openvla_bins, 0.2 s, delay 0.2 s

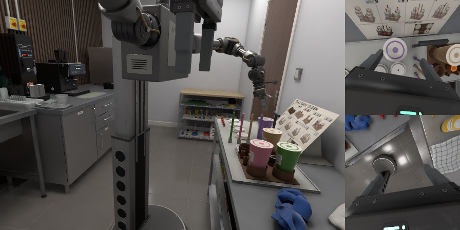R 38 -83 310, -5 96 27, -40 23 -89, 110. L 565 -47 1151, 29 95 9, -44 22 -87, 100. Base. Camera 463, 5 -96 -27

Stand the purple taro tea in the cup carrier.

128 128 128 128 128 128 255 128 136 133 128 128 128 232 128 128 128
